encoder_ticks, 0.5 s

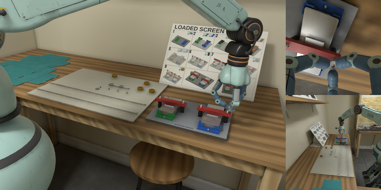R joints 45 60 56 5 60 53, 448 -476 67, -2 0 -100, -18 -98 1, 14, tips 0 -15 132, 12 6 132, -14 7 133. Torso joints 289. Base. Camera -289 -496 424, 83 37 -42, 42 -91 3
2562,2727,2687,2100,2730,2649,14,0,-15,132,12,6,132,-14,7,133,289,0,0,2048

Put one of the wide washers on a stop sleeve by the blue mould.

2561,2745,2686,2101,2712,2648,0,0,-13,131,10,5,131,-12,5,131,289,0,0,2048
